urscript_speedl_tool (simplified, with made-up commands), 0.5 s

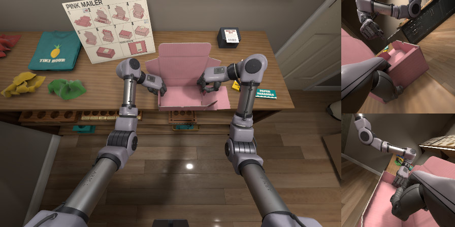R 152 532 331, -25 97 -2, -95 -24 18, 0, tips 30 49 86, 20 44 124, 5 44 79, -11 41 69, -27 37 65. L -65 644 370, 19 98 -2, -98 19 7, 3, tips 15 -40 122, 22 -59 124, 5 -58 123, -12 -58 121, -31 -59 109. Base. Head 0 69. Camera 1526, 0 93 36, 100 0 0

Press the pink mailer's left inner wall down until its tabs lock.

right: speedl(in_tool([0.024, 0.099, 0.027, -0.19, 0.02, -0.15]), a=5)
right: rq_move(255)
right: set_thumb([-0.002, -0.006, -0.002])
right: set_index([0.001, -0.002, -0.001])
right: set_middle([0.000, 0.001, -0.008])
right: set_ring([0.000, 0.000, 0.000])
right: set_little([-0.001, 0.001, -0.003])
left: speedl(in_tool([0.000, 0.000, 0.000, 0.00, 0.00, 0.00]), a=5)
left: rq_move(253)
left: set_thumb([0.000, 0.000, 0.000])
left: set_index([0.000, 0.000, 0.000])
left: set_middle([0.000, 0.000, 0.000])
left: set_ring([0.000, 0.000, 0.000])
left: set_little([0.000, 0.000, 0.000])
set_base([0.000, 0.000, 0.000])
set_head([0.00, 0.00])
